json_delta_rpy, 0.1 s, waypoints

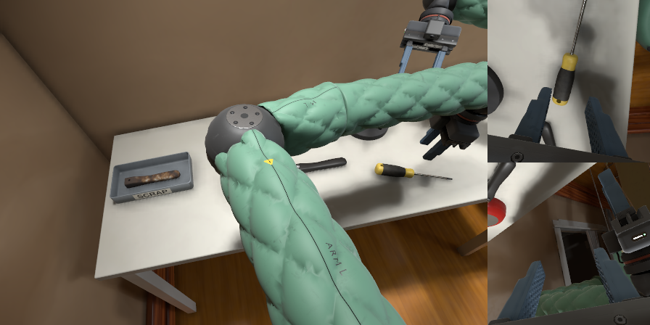R 710 -299 255, -53 69 -49, -80 -61 0, 55. L 580 -271 130, 11 14 -98, -79 62 0, 38. Base. Camera 371 284 716, 56 -19 -81, -44 -89 -10

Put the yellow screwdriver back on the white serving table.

{"right": {"position": {"x": -0.3, "y": -0.3, "z": 0.0}, "rotation": {"roll": 0.0, "pitch": 0.2, "yaw": 0.6}}, "left": {"position": {"x": 0.1, "y": 0.2, "z": 0.8}, "rotation": {"roll": 0.1, "pitch": 0.0, "yaw": 0.0}}}
